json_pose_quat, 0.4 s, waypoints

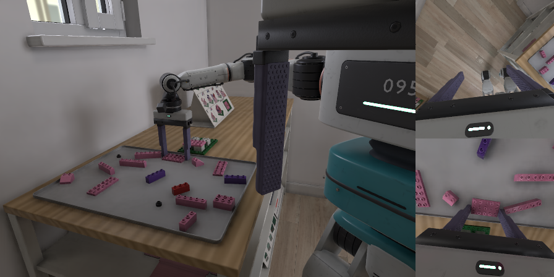R 280 -616 17, 0 0 -100, 62 -78 0, 83. L 428 104 263, 0 0 -100, 0 -100 0, 128. Base. Camera 582 201 386, -44 -83 -34, -88 48 -3
{"right": {"position": [0.280, -0.616, 0.017], "rotation": [0.001, 0.944, 0.330, -0.002], "gripper": 0.083}, "left": {"position": [0.428, 0.104, 0.263], "rotation": [0.000, 1.000, 0.000, 0.000], "gripper": 0.128}, "base": [0.000, 0.000, 0.000]}

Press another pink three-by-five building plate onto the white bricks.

{"right": {"position": [0.280, -0.616, 0.021], "rotation": [0.002, 0.944, 0.330, -0.001], "gripper": 0.069}}
